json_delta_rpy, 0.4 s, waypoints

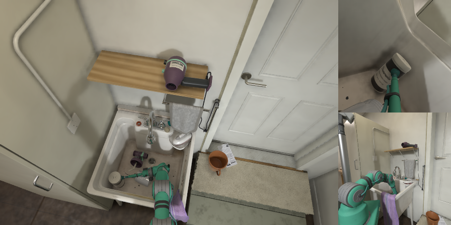R 99 625 111, -89 42 -16, 12 58 81, 0. Camera 155 113 1661, 30 43 -85, 83 -56 1

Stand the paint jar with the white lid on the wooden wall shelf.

{"arm": {"position": {"x": 16.6, "y": -14.8, "z": 137.2}, "rotation": {"roll": 0.5, "pitch": 0.3, "yaw": -3.7}}}
